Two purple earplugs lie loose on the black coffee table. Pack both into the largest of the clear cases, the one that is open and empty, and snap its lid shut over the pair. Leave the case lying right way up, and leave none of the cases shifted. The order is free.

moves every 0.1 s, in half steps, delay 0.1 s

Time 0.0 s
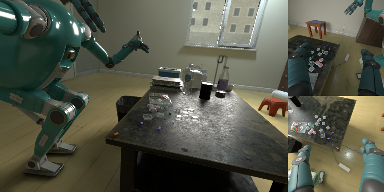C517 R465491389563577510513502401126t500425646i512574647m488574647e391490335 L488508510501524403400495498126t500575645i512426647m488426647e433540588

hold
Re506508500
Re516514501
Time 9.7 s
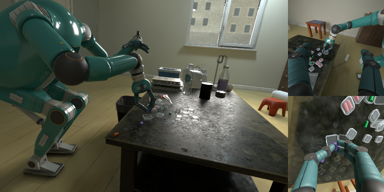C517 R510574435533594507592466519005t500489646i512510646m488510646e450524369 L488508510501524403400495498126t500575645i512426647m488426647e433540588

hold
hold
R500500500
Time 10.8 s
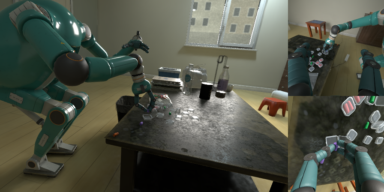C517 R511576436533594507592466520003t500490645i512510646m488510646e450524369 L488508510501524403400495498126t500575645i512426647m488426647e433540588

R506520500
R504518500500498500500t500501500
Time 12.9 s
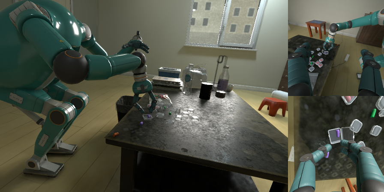C517 R509574429521598503598479503022t500480646i512519647m488519647e450522368 L488508510501524403400495498126t500575645i512426647m488426647e433540588

R490502471499530522500
R490506471499530522500
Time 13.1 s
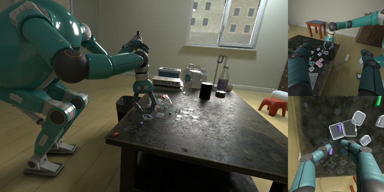C517 R507575425513599501599487491022t500480646i512519647m488519647e451521368 L488508510501524403400495498126t500575645i512426647m488426647e433540588

R490510471499526518500
R490512471499522514500
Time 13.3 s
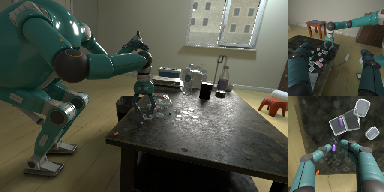C517 R506576422506600500598494481022t500480646i512519647m488519647e451521368 L488508510501524403400495498126t500575645i512426647m488426647e433540588

R490514475501516510500
R493512482500508506500
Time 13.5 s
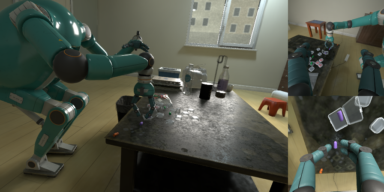C517 R505577419501600500597499474022t500480646i512519647m488519647e450522367 L488508510501524403400495498126t500575645i512426647m488426647e433540588

R497506490500504504500
hold
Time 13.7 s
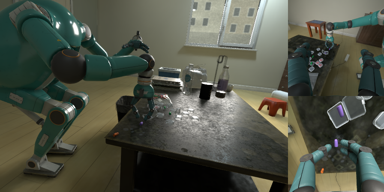C517 R505578418500600500596500473022t500480646i512519647m488519647e450522367 L488508510501524403400495498126t500575645i512426647m488426647e433540588

hold
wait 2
R500506500498500498500
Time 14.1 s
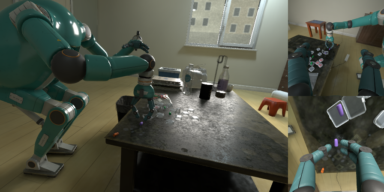C517 R505578418500600500596500473022t500480646i512519647m488519647e450522367 L488508510501524403400495498126t500575645i512426647m488426647e433540588

R500510500498500496500
R498516500500500496500
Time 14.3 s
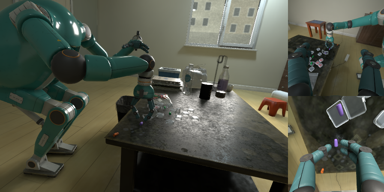C517 R505579418501600499596499473022t500480646i512519647m488519647e449522367 L488508510501524403400495498126t500575645i512426647m488426647e433540588

R498518500500500496500t500501500m500499500
R500518500498500496500t500504499i500497499m500497499
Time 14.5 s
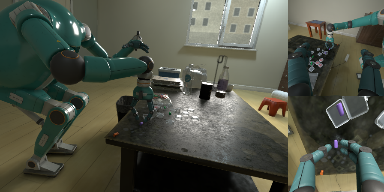C517 R504581418503600499596497473022t500480646i512519647m488519647e449523367 L488508510501524403400495498126t500575645i512426647m488426647e433540588

R500516500t500502500i500498500m500498500
R500512500500500498500t500503499i500497499m500497499
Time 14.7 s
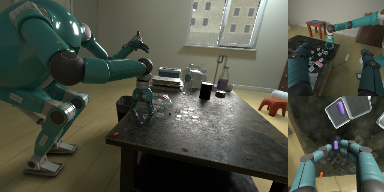C517 R504583418504600498596496473018t500482645i512517646m488517646e448524367 L488508510501524403400495498126t500575645i512426647m488426647e433540588

R500508500t500500501i500499500m500499500
hold
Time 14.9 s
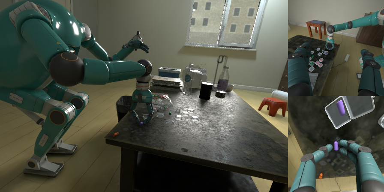C517 R504584418504600499596495473017t500483645i512517646m488516646e448524367 L488508510501524403400495498126t500575645i512426647m488426647e433540588

Rt500499500m500501500
Rt500505500i500497501m500497501
Rt500506499i500496500m500496500
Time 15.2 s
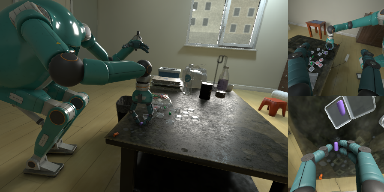C517 R504584418504600499596495473017t500483646i512516646m488516646e448524367 L488508510501524403400495498126t500575645i512426647m488426647e433540588

Rt500505500i500495500m500495500
Rt500502499i500498499m500498499
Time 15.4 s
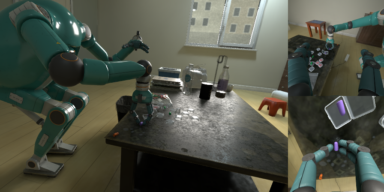C517 R504584418505600499596495473011t500487645i512514647m488514647e448524367 L488508510501524403400495498126t500575645i512426647m488426647e433540588

Rt500503499i500497499m500497499
Rt500503499
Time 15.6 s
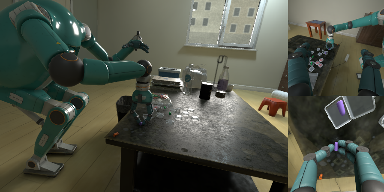C517 R504584418505600499596495473006t500489645i512511646m488512646e448524367 L488508510501524403400495498126t500575645i512426647m488426647e433540588

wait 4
R500494500
R500488500500498500500
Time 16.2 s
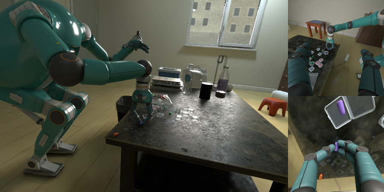C517 R504583418505600499596495473005t500490645i512511646m488511646e448524367 L488508510501524403400495498126t500575645i512426647m488426647e433540588

R500480506500494500500
R503472512500490500500e508496505
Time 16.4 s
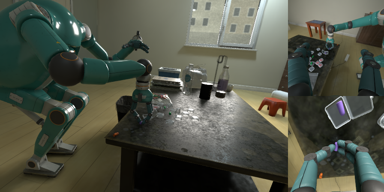C517 R505582418505600499597495474005t500490645i512511646m488511646e449523367 L488508510501524403400495498126t500575645i512426647m488426647e433540588

R503468520500484500500i500499500
R504472526500476500500
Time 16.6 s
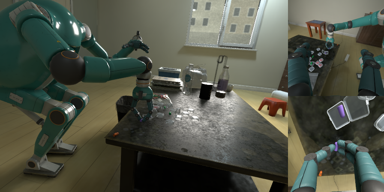C517 R505578420505600499598495481005t500490645i512511646m488511646e450522368 L488508510501524403400495498126t500575645i512426647m488426647e433540588

R506478528500472500500
R506488528500472498500
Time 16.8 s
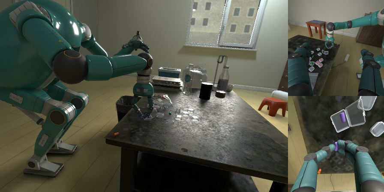C517 R505575423505600499599495488005t500490645i512511646m488511646e452521369 L488508510501524403400495498126t500575645i512426647m488426647e433540588

R506494528500472498500m500498500
R506498530500470500500
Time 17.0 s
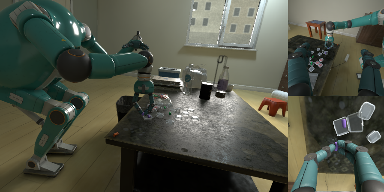C517 R506574426506600500600494499004t500490645i512511646m488511646e453521371 L488508510501524403400495498126t500575645i512426647m488426647e433540588

R506500532500474500500
R506502530500480498500t500502500i500499500
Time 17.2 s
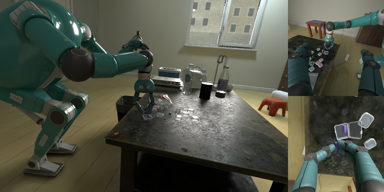C517 R507574430506600500599494512004t500490645i512511646m488510646e455521373 L488508510501524403400495498126t500575645i512426647m488426647e433540588

R505502524500486498500
R503502516500492500500
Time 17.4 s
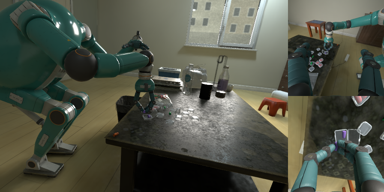C517 R507574433507600501598493518003t500490645i512510646m488510646e456521375 L488508510501524403400495498126t500575645i512426647m488426647e433540588

R501500508502496500500i500499500
R500500502
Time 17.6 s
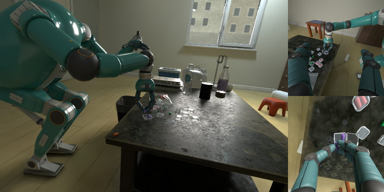C517 R508575434506600501598493520003t500491645i512510646m488510646e457521375 L488508510501524403400495498126t500575645i512426647m488426647e433540588

R500500500500500500500
Rt500499500
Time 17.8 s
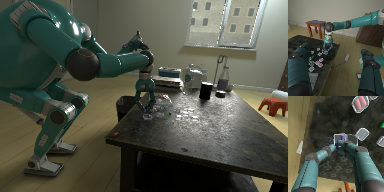C517 R508575434506600501598493520003t500491645i512510646m488510646e457521375 L488508510501524403400495498126t500575645i512426647m488426647e433540588

hold
Ri500501500
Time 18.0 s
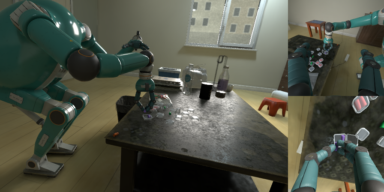C517 R508575434506600501598493520005t500489645i512511646m488511647e457521375 L488508510501524403400495498126t500575645i512426647m488426647e433540588

Rm500500501
hold
R502500500
R502504500500498500500m500500499
R504510502
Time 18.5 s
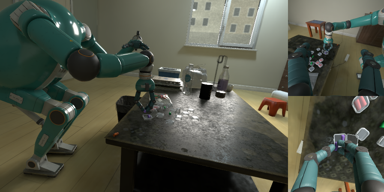C517 R508575434506600501598493520005t500489645i512511646m488511647e457521376 L488508510501524403400495498126t500575645i512426647m488426647e433540588

R506516502500498500500
R506520502500498500500
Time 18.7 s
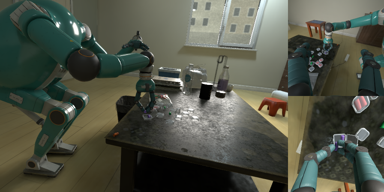C517 R508576434506600501598493521005t500489645i512511646m488511646e457522376 L488508510501524403400495498126t500575645i512426647m488426647e433540588

R506520502500498500500t500501500i500499500m500499500
R504518502500498500500t500502500m500498500
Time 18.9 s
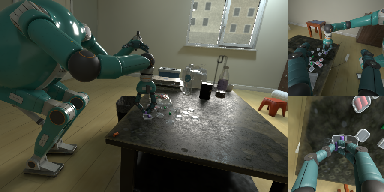C517 R509579434506600501597494522005t500489645i512511646m488511646e457523377 L488508510501524403400495498126t500575645i512426647m488426647e433540588

R502512500i500498500
R500506500i500499500
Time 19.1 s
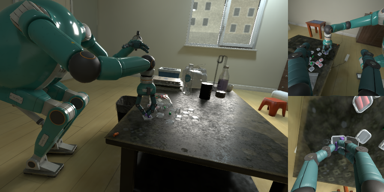C517 R509580434506600501597494522003t500490645i512510646m488510647e457523377 L488508510501524403400495498126t500575645i512426647m488426647e433540588

Rt500499500i500501500m500500499
Rt500496500i500503500m500503500
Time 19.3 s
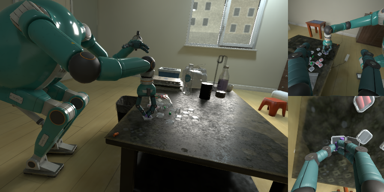C517 R509580434506600501597494522003t500490645i512510646m488510647e457523377 L488508510501524403400495498126t500575645i512426647m488426647e433540588

Rt500494500i500505500m500505500
Rt500495500
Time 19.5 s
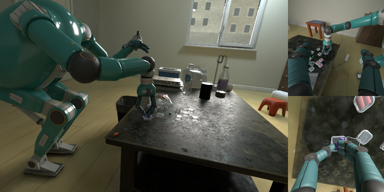C517 R509580434506600501597494522009t500487645i512512646m488512646e457523377 L488508510501524403400495498126t500575645i512426647m488426647e433540588

hold
hold
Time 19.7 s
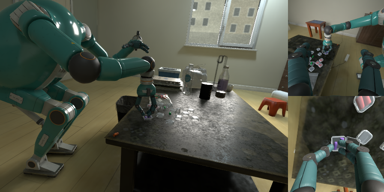C517 R509580434506600501597494522014t500484645i512515646m488515646e457523377 L488508510501524403400495498126t500575645i512426647m488426647e433540588

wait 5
R500496500t500496500i500504500m500504500
R498488500500500498500t500487500i500513500m500513500
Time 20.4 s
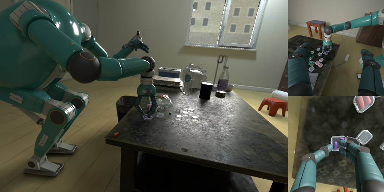C517 R509580434506600501597494522016t500483645i512516646m488516646e457523377 L488508510501524403400495498126t500575645i512426647m488426647e433540588

R498478500502500494500t500479500i500521500m500521500
R500472500503500488500t500475500i500526500m500526500
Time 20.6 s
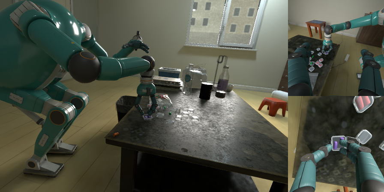C517 R509579434508600502597492522029t500477646i512522646m488522647e456522376 L488508510501524403400495498126t500575645i512426647m488426647e433540588

R502470500505500480500t500476500i500525500m500525500
R504470502506500476500
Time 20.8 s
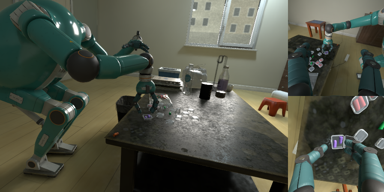C517 R510575434514599503597486522060t500461646i512537647m488537647e455521373 L488508510501524403400495498126t500575645i512426647m488426647e433540588

R506474502505500478500
R506482502505500480500
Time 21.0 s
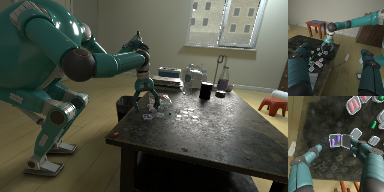C517 R510572435523597505595477522081t500451646i512548647m488548647e453521371 L488508510501524403400495498126t500575645i512426647m488426647e433540588

R506492502503500486500
R506498502501500492500
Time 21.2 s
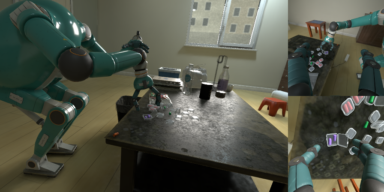C517 R511570435530595507593470521084t500449646i512550647m488550647e452521369 L488508510501524403400495498126t500575645i512426647m488426647e433540588

R506502502502500494500
R506504502
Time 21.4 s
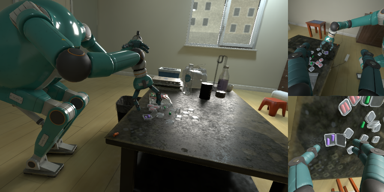C517 R512570435532594507592467521084t500449646i512550647m488550647e452521369 L488508510501524403400495498126t500575645i512426647m488426647e433540588

R506504502502500498500
R506502502502500496500
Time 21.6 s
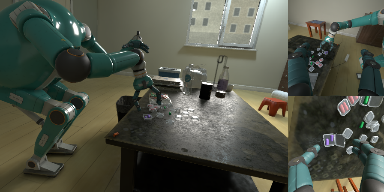C517 R513571435533594508592466521084t500449646i512550647m488550647e452521369 L488508510501524403400495498126t500575645i512426647m488426647e433540588

R506502502500500496500e496510502
R506504502500500496500
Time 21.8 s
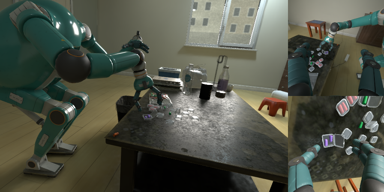C517 R513571435535593508591464521084t500449646i512550647m488550647e451522369 L488508510501524403400495498126t500575645i512426647m488426647e433540588

R506504502
R506502502
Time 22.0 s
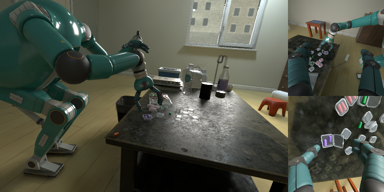C517 R514571436536593508591463521084t500449646i512550647m488550647e451523369 L488508510501524403400495498126t500575645i512426647m488426647e433540588

R504506502500500502500
R504512502499500508500
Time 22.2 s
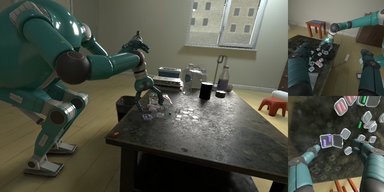C517 R515572436535593508591464521084t500449646i512550647m488550647e451523370 L488508510501524403400495498126t500575645i512426647m488426647e433540588

R504518502495500516500
R504522502493500522500
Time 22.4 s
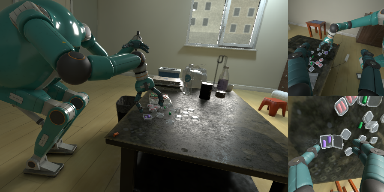C517 R515573436532594507592467521084t500449646i512550647m488550647e453523372 L488508510501524403400495498126t500575645i512426647m488426647e433540588

R500522502496500526500
R500518500496500524500
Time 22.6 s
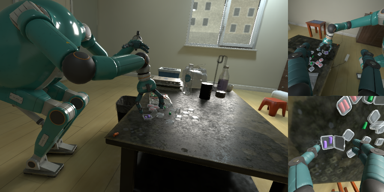C517 R515576436520598505595479522084t500449646i512550647m488550647e456523376 L488508510501524403400495498126t500575645i512426647m488426647e433540588

R500514500495500516500
R500510500497500510500
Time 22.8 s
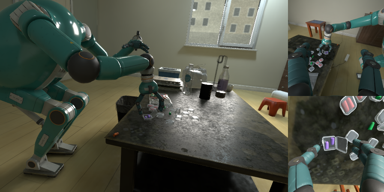C517 R515578436513599503597486522084t500449646i512550647m488550647e458523378 L488508510501524403400495498126t500575645i512426647m488426647e433540588

hold
hold
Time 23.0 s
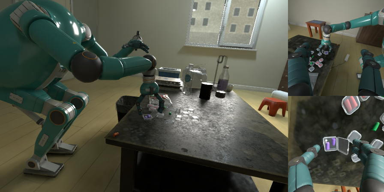C517 R515579436511599502597488522084t500449646i512550647m488550647e458523379 L488508510501524403400495498126t500575645i512426647m488426647e433540588

hold
hold
hold
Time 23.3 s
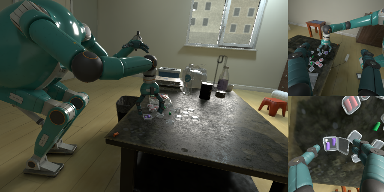C517 R515579436511599502597488522084t500449646i512550647m488550647e458523379 L488508510501524403400495498126t500575645i512426647m488426647e433540588

R500506500502500496500
R500510500503500490500t500502500i500499500
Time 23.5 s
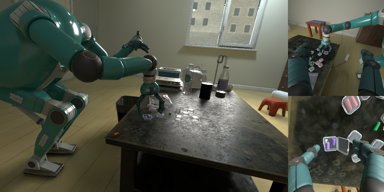C517 R515579436513599503597487522084t500449646i512550647m488550647e458523379 L488508510501524403400495498126t500575645i512426647m488426647e433540588

R500510498503502488500t500506500i500497500m500497500
R498510498501502488500t500504500
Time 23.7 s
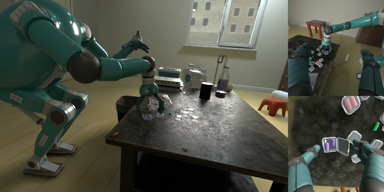C517 R515580436518598504596481521080t500452646i512549647m488549647e456524377 L488508510501524403400495498126t500575645i512426647m488426647e433540588

R496506500501500492500t500502500i500499500m500499500
R496502500t500502500i500498500m500498500
